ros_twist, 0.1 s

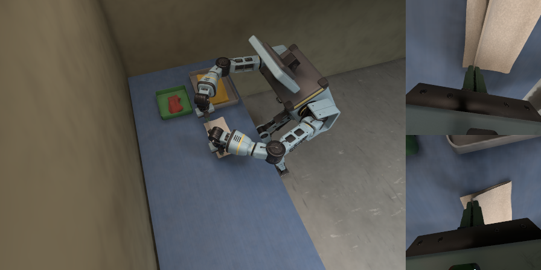R 597 -91 853, -16 2 -99, -99 3 16, 2. L 602 166 846, -16 0 -99, -99 3 16, 2. Base. Camera 909 865 2179, -15 -53 -83, -94 33 -4

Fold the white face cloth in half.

right_twist: {linear: {x: 0.043, y: -0.001, z: -0.074}, angular: {x: -0.03, y: 0.11, z: 0.00}}
right_gripper: {position: 0.000}
left_twist: {linear: {x: 0.044, y: 0.003, z: -0.076}, angular: {x: 0.01, y: 0.09, z: 0.00}}
left_gripper: {position: 0.000}
cmd_vel: {linear: {x: 0.000, y: 0.000}, angular: {z: 0.00}}
